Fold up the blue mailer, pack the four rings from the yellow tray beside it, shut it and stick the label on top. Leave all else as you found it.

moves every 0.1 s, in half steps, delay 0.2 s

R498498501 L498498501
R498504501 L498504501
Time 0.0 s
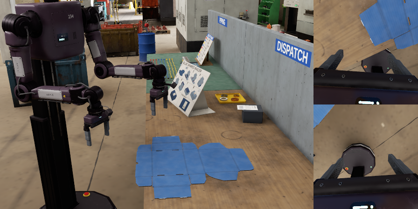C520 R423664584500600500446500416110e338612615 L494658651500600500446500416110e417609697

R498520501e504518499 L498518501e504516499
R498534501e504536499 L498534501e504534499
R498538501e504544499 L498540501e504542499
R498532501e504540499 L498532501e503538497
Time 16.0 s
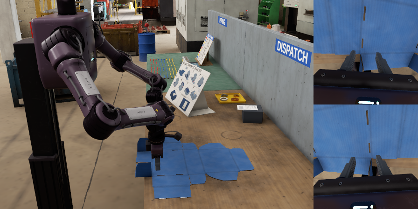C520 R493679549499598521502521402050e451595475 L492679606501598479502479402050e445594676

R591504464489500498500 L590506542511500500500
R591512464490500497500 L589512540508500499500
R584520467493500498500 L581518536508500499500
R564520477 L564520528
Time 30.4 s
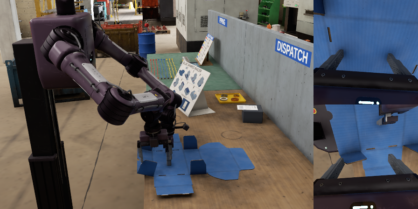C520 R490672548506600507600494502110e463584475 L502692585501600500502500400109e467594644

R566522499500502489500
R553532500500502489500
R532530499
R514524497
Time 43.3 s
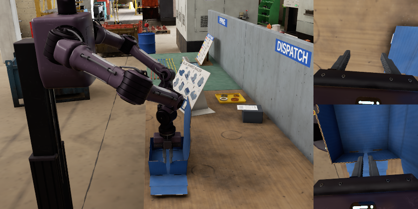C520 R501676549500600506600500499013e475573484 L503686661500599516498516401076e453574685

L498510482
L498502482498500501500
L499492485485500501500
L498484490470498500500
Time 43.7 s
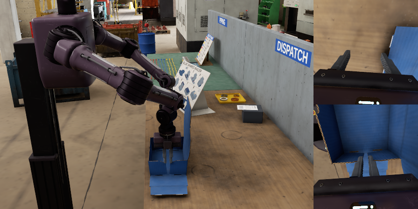C520 R501676549500600506600500499013e475573484 L503690658500599516498516401076e454577683

L499474481457500499500
L500464470449500500500
L499452458449500502500
L500446449455500499500e483480519
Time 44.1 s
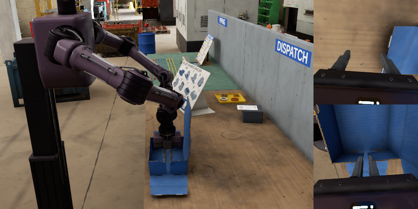C520 R501676549500600506600500499013e475573484 L503685655500600492498492400076e449574688

L499446441464500500500
L499448434475500501500
L497452429487500500500
L497458429
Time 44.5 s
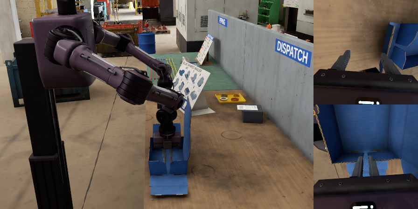C520 R501676549500600506600500499013e475573484 L503673642499591460498460409076e444570693

L498468424
L496478420500500500500
L496488420
L498498424
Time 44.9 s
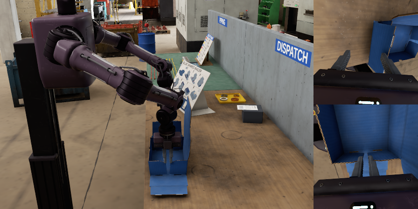C520 R501676549500600506600500499013e475573484 L502665626500591458498458409076e446570692

L497508429503500501500
L497516433504500500500e536518465
L496522444510500498500
L499526456515500499500
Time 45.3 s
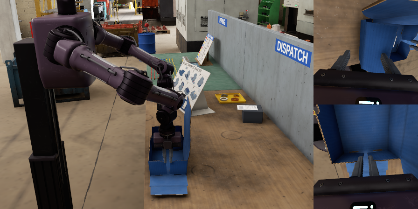C520 R501676549500600506600500499013e475573484 L502666610499591458498458409076e452575686

L499530468517500500500
L501530478519500499500
L500520489515500499500
hold
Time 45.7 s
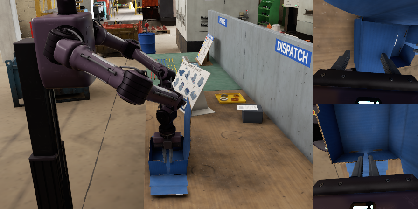C520 R501676549500600506600500499013e475573484 L502671603500595468498468405076e457578680

hold
hold
L499522498520498484460
L502544499538496469460
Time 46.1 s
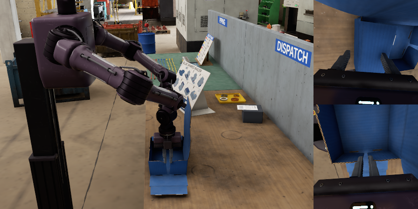C520 R501676549500600506600500499013e475573484 L502673602500596472498472404076e460579676

L499552503536496465460
L500548511529496464460e500522483
L498536518517498464460e491510503
L499520520505500468460
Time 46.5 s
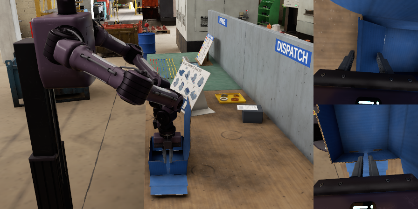C520 R501676549500600506600500499013e475573484 L502682602521597494498495400048e461583672

L497508516502500476500
L496504512503500484500
L495502510505500492500
L496500506
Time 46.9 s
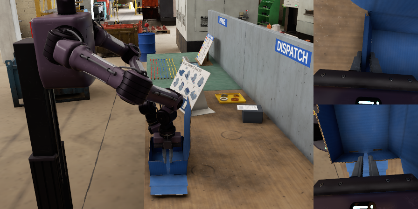C520 R501676549500600506600500499013e475573484 L502684605542591497498498400017e458583675

hold
hold
L498514501502500499497
L498528501
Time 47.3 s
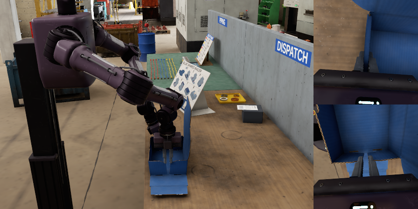C520 R501676549500600506600500499013e475573484 L502684606544590499498500400009e457583676

L498536501503500501500
L498542501503502501507
L496546501
L498532501
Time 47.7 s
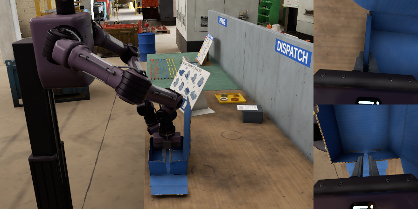C520 R501676549501600506600499499013e475573484 L502686606544590500498501400010e457584675

L498530501
L498526501502500499500
Le508506486
hold
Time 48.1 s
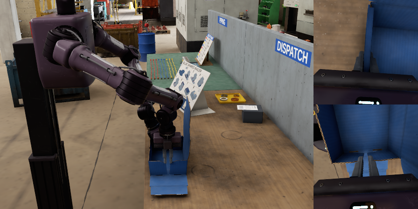C520 R501676549501600506600499499012e475573484 L502690606543590500498501400010e458586673

L500514500
L500506500
L500504500
hold
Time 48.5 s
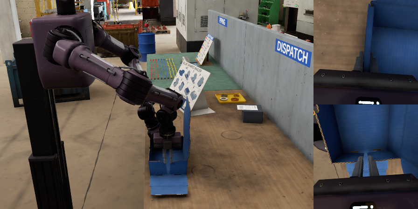C520 R501676549500600506600500499012e475573484 L502690606543590500498501400009e458586673

hold
R498480490500506500540
R499456479498516501540e498474477
R499460462501534502540
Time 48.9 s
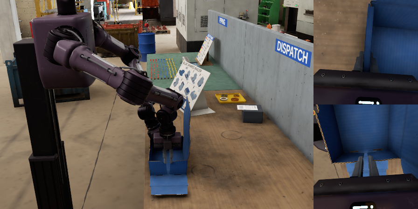C520 R501675548500600505600500497014e475573483 L502690606543590500498501400009e458586673

R494480444501548502540
R492492433501554502540
R491496429500556504540
R490498427500556504536
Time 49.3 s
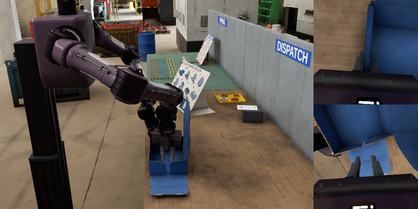C520 R500669537501600505594501465041e469569473 L502690606543590500498501400009e458586673

R493498428501556502500
R493498428501556502500
R493500430499554503500e466486466
R495506434500554504500
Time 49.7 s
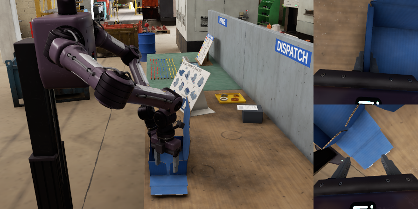C520 R499668520501600505570503428077e459568462 L502690606543590500498501400009e458585673

R499510439499556503500
R500522436491554499500
R505532432482552498500
R506542436478552499500
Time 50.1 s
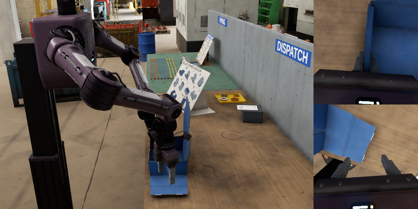C520 R499670508501600504538503408077e454566457 L502690606543590500498501400009e458585673

R507548449480548499500
R504558471482532498500
R501562491482514498500
R500546506e528526535
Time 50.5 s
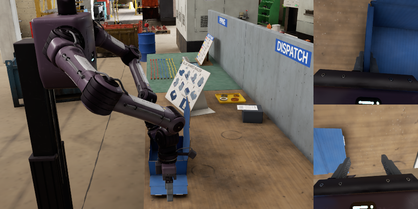C520 R500680495500599489502489401077e454570459 L502690606543591500498501400009e458585673

R501524515
R500510517
R495502517503500501500
R499492513515500501500
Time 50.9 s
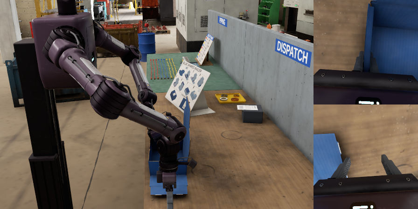C520 R501689496500598483498483402077e458576465 L502690606542591500498501400009e458586673

R499484509530500500500
R498474518544500499500
R498464529551500498500
R500454540551500498500
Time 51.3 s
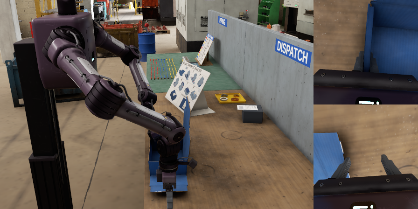C520 R500687498500600498498498400076e456574462 L502690606542591500498501400009e458586673

R500448553546500498500
R499446560536500500500
R501448566525500499500
R500452568513500500500e510492503
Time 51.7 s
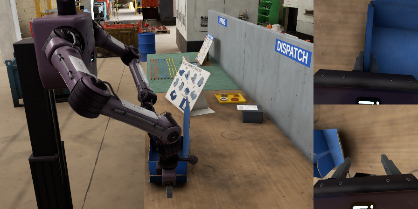C520 R501677508501594534498534406076e447570454 L502690606543590500498501400009e458585673

R501458572504500500500
R500468577
R499476579
R499488577
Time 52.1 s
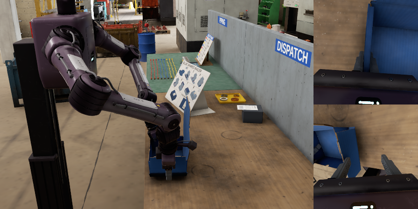C520 R501666525501591543498543410076e448569455 L502690606542591500498501400009e458585673

R500498575
R498508571497500499500
R499514566496500500500e540520541
R499520554490500502500
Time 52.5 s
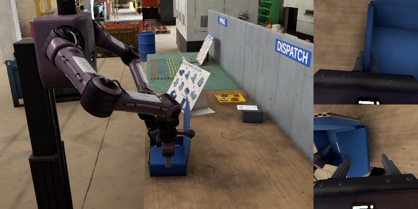C520 R501665542501591542498542409077e455573461 L502690606543590500498501400009e458585673

R499526543485500499500
R500532528482500498500
R498532518481498501500
R498520507485498501500
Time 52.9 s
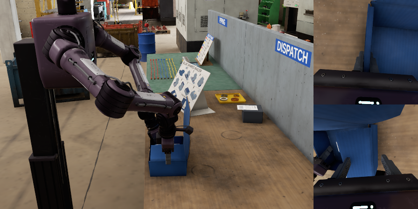C520 R501670551501594535498535406077e461576468 L502690606543590500498501400009e458585673

hold
hold
R497524499480504486460
R497546499462506471460
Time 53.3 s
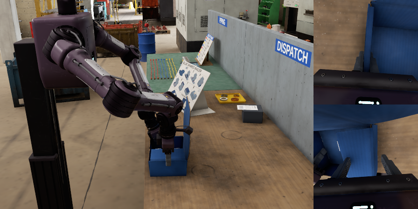C520 R502673553501596528499528404077e465579474 L502690606543590500498501400009e458585673

R497550497462504465460
R500546489469502462500e508522533
R498534484482502464500e496512508
R498518482494502466500e489502487
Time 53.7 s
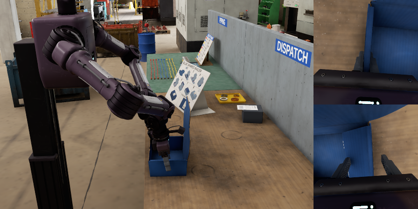C520 R502682552521598504499505400077e468583481 L502690606543590500498501400009e458585673

R496508484499500475500
R498500490498500484500
R500492496499500492460
R499488498499500496460
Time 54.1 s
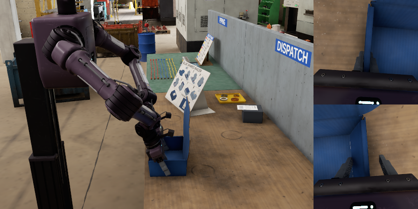C520 R501686549542591499498500400059e466584480 L502690606543590500497501400009e458585673

R500492496497500499463
hold
hold
hold
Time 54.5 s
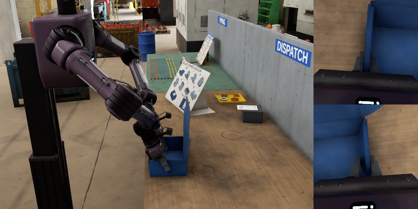C520 R502684549544590499498500400019e466583479 L502690605543590500498501400010e458585673

hold
hold
R499516503498500501497
R498530501
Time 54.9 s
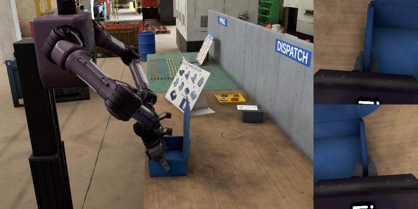C520 R502684548544590498498499400009e466583479 L502690606543590500498501400009e458585673

R498538501
R498542501496500501507
R498540501
R498530501
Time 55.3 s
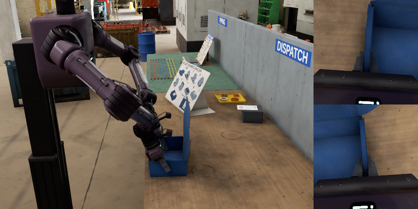C520 R502688548544590498498498400010e466585481 L502690606543590500498501400010e458585673

R496528500
R496526500
R498526501
hold
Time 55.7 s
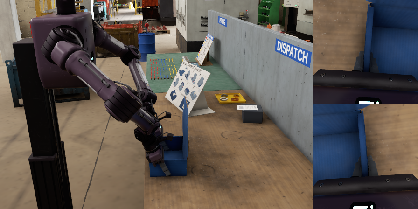C520 R501690548543590498498499400010e466586481 L502690606543590500498501400009e458585673

R500514500e509502512
R500506500
R500504500
hold
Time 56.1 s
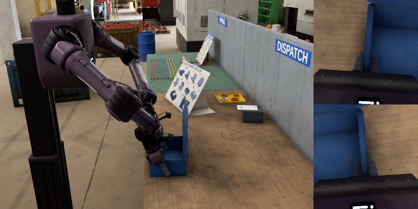C520 R501690548542591498498499400010e466586482 L502690606543590500498501400009e458586673

hold
R499500498499500496521 L501500502501500497521
R499494498 L501496502
R499486498499500503500 L500486500500500504500
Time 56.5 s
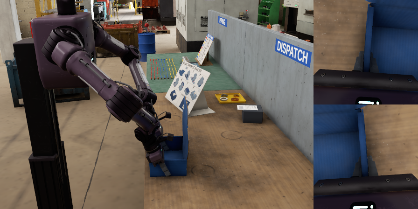C520 R501690548542591498498499400010e467585482 L502690606543590500498501400010e458586673

R500476500502500512500 L500476500498500511500
R498466501502500518500 L499466498498500518500
R498456501502500523500 L500456500500500523500e514488493
R498440501500500530500 L500440500501500532500e528482483
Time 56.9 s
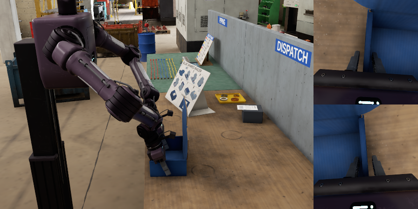C520 R501686548534594500499500400031e466584480 L502686606535594499498500400030e458585674

R499428498499500537500 L501428502503498537500e537480474
R500438487490502538500 L499438513509498537500e544480463
R498456477485502533500e544470544 L497456520516498532500e549474454
R497488480484502521500e535472538 L497488520516498522500e541476460
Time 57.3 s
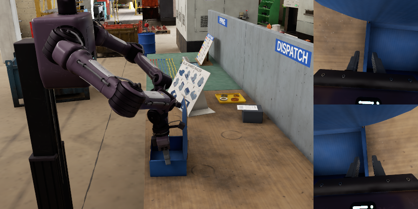C520 R502673548514599499499499400031e469581481 L502673607514599501498501400030e462582672

R497514486488502509500e519490529 L497514514510500511500e528482471
R495524493495500504500 L496522506e518490480
R496520500 L498518501502500499500e512496485
R497518499 L497518499
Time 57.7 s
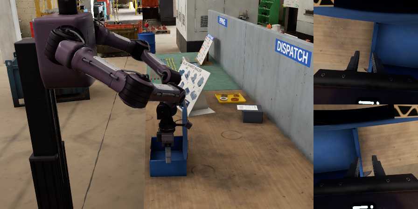C520 R501673544500599490498490401030e475577488 L502673610500600510498510401030e471576664

R497520499 L497520499
R497522499
R497516499 L498516501
R496494495501500502500 L497492503499500503500
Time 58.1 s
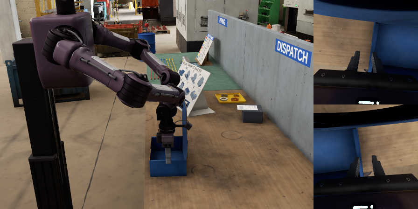C520 R502673544501600490498490400030e475577488 L502673610501600510498510401030e471576663

R494466489503500501500e502472476 L496462512496500501500
R492434471506500498500e504436454 L495432532493502498500e490448548
R482422451508498499500e490426433 L488424554491508499500e483426564
R473446427506498500500e465450421 L485448580492514501500e467434572
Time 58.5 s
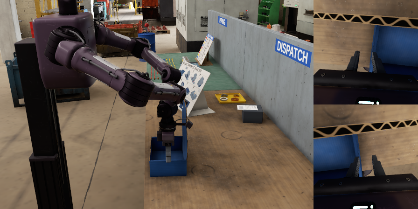C520 R502668543500600492499492400031e475575486 L503668612500600507498507400030e470574666

R474478405504498500500e446472418 L491476597494518500500e449458570
R477494396504498500500e434478420 L508490604494520500500e447474558
R481496396504498500500 L527494603496520501500
R480498401503496501500 L553498587498520501500
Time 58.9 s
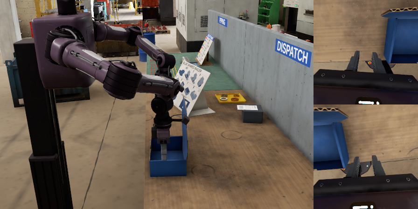C520 R496659525500600497500497400031e468563468 L501658631501600501486502401030e462561683

R479498408503496501500 L569498566500520500500
R483496430 L565498544500518500500
R487496454502500499500 L546498528500512500500
R494498479 L522498513
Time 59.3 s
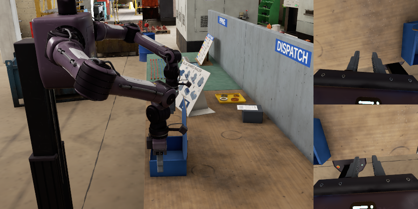C520 R492658503500600500502500400031e448558452 L515658649500600499470499405030e459557687

R496500495
hold
L498500501
hold
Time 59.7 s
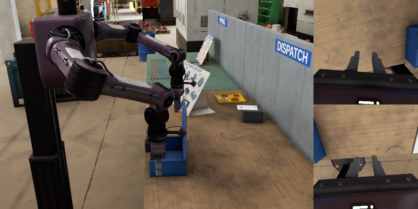C520 R492658500500600500502500400031e446557450 L518658651500600499468499405030e460557685

hold
L497500499
L497502497
hold
hold
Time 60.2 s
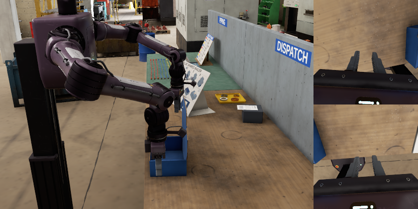C520 R492658500500600500502500400031e446557450 L518658651500600500468500405030e460558685

hold
B500501499
B500506496
B501513491
B501519485
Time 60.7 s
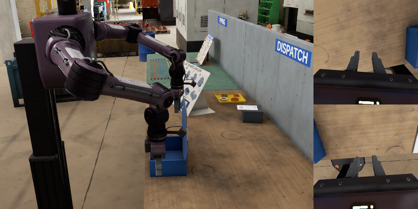C520 R491658500500600500502500400031e446557450 L518658650500600500468500405030e460558685

B501525481
B502532477
B502537473
B502542468
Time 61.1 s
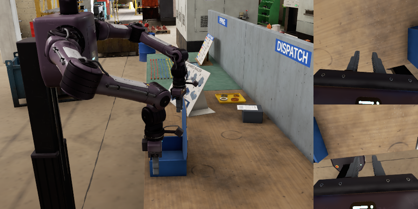C520 R489658503500600500498500400031e441557456 L522658653500600500464500407030e465558690

B503546465
B504551462
B504555459
R499498503 B504558456
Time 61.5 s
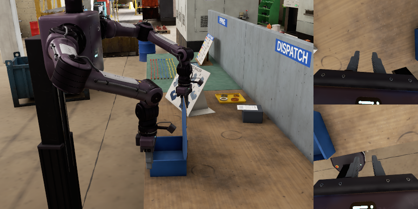C520 R482658513500600500488500401031e431557471 L530658659500600500455500411030e477558701

B505560454
B505562453
B505564452
B505565452
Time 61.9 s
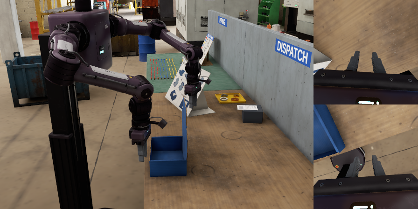C520 R475658530500600500473500404031e416557499 L544658666500600500442500418030e501558718

B506565451
B505564451
B505562453
B505561455
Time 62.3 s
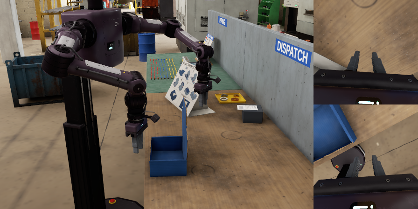C520 R471658545500600500461500408031e409557519 L557658671500600500432500427030e519558726

B505559456
B504555458
B503551461
B503547464
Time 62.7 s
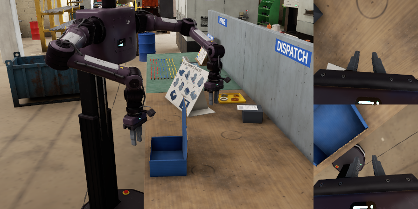C520 R468658562500600500448500415031e403557544 L572658674500600500422500437030e542558734

B503542468
B502538472
B502532476
B502526480
